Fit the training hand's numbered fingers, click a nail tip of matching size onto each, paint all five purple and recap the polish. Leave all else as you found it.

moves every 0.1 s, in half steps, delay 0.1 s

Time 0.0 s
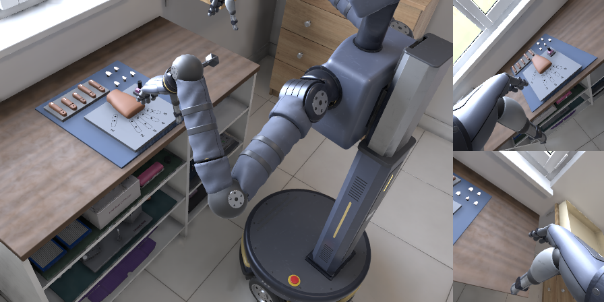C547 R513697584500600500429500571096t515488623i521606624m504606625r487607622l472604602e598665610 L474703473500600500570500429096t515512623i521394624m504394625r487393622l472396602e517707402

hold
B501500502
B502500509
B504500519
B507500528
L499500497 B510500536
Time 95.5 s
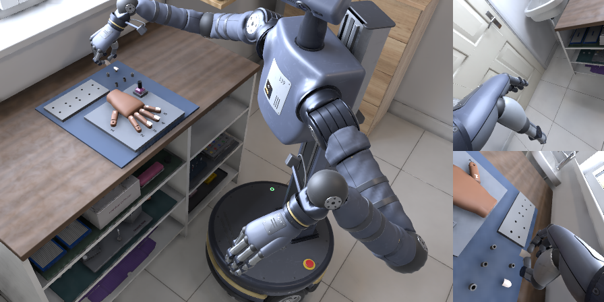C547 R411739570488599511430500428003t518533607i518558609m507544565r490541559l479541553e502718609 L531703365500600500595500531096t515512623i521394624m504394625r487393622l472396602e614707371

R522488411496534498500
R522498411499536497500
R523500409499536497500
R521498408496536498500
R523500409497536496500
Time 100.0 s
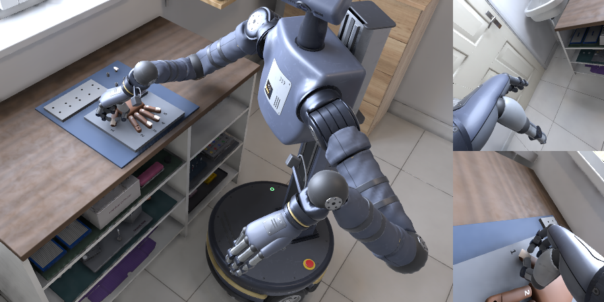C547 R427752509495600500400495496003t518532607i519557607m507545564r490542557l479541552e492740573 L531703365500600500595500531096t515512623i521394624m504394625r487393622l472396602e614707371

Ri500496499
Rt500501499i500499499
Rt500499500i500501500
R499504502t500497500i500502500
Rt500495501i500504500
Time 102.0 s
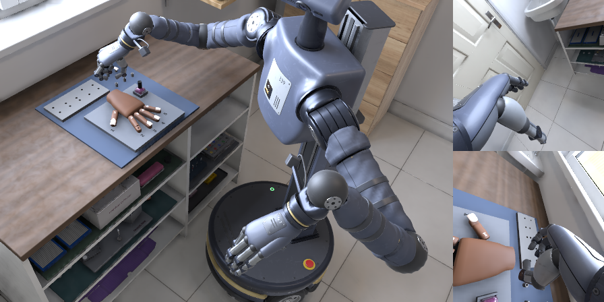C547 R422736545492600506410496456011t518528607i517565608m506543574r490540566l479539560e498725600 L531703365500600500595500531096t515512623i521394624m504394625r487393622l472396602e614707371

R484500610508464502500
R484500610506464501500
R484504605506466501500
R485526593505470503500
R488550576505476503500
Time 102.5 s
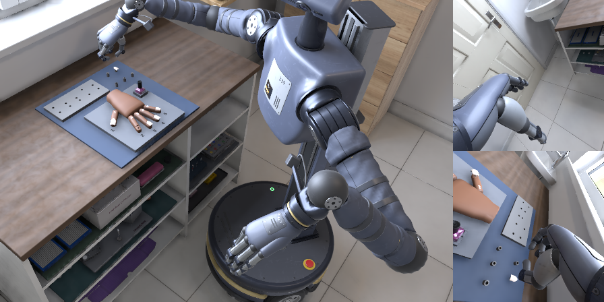C547 R417737575488599509429498429011t518528607i517565608m506543574r490540566l479539560e507714615 L531703365500600500595500531096t515512623i521394624m504394625r487393622l472396602e614707371

R494570550504486500500
R497578525503494499500
R498562508
R500534500
R501512498502500501500
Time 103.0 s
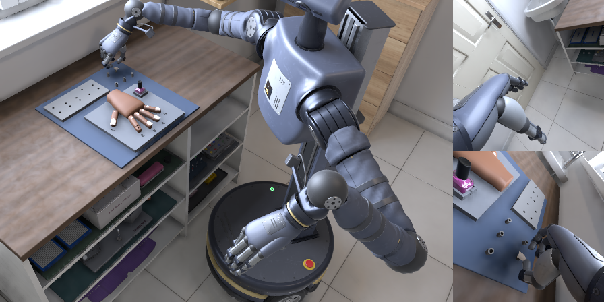C547 R416753584487599510436500423011t518528607i517565608m506543574r490540566l479539560e511718615 L531703365500600500595500531096t515512623i521394624m504394625r487393622l472396602e614707371

hold
R500500500
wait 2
R502504501500502500500
R502508501500506500500
R500510500500508500500
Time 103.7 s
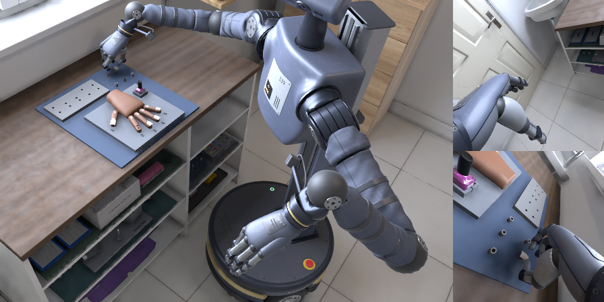C547 R416755584487599511435500424011t518528607i517565608m506543574r490540566l479539560e512719615 L531703365500600500595500531096t515512623i521394624m504394625r487393622l472396602e614707371

R500510500500508500500
hold
hold
hold
Rt500505500i501495500
hold
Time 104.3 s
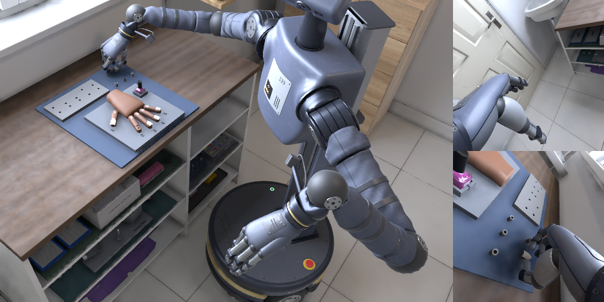C547 R416757584488599511432500427011t518528607i517565608m506543574r490540566l479539560e513719615 L531703365500600500595500531096t515512623i521394624m504394625r487393622l472396602e614707371

Ri501495500
Rt500502500i500495500
Ri500495500
Rt500502500i500495500
Rt500503500i501495500
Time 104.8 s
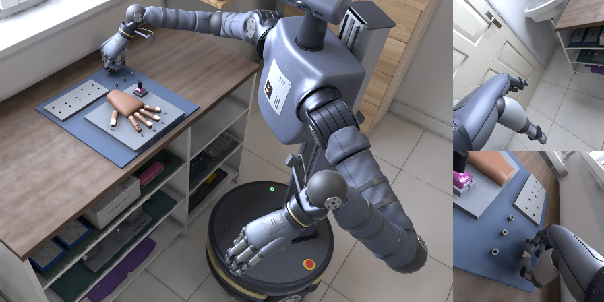C547 R416757584488599511432500427002t518534607i518557608m506543574r490540566l479539560e513719615 L531703365500600500595500531096t515512623i521394624m504394625r487393622l472396602e614707371

Rt500499499i500499499
R500502500t500502498i500497498m500500499l500500499
Rt500504497i500496497m500500497r500500497l500500497
hold
Ri501496498m500500497r500500497l501500497
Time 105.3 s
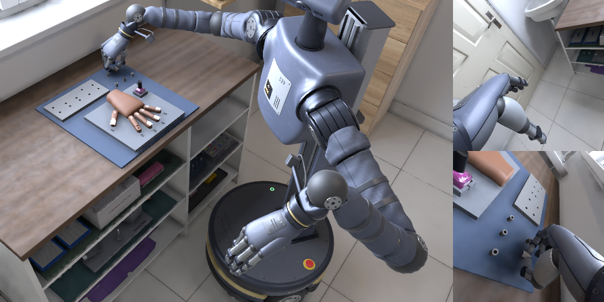C547 R416757584488599511432500427001t518534607i518556608m506543572r491540564l479539558e513719615 L531703365500600500595500531096t515512623i521394624m504394625r487393622l472396602e614707371

R500496500m500500497r499500497l501501498
R500490500m500500497l500501498
R499476497m500500497r500500497l500500498
R503460495m500500497r500501497l500500498
R506440487500502500500
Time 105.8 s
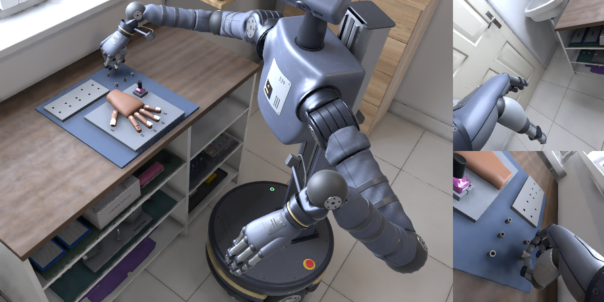C547 R416753584488599511432500427001t518534606i519556608m506543567r490540560l479540554e512719615 L531703365500600500595500531096t515512623i521394624m504394625r487393622l472396602e614707371

R509420476i501495497m500501498l500501499
R516422457498504499500
R527446433499508497500r500501499l500501499
R534472414499510497500
R537488407499510497500
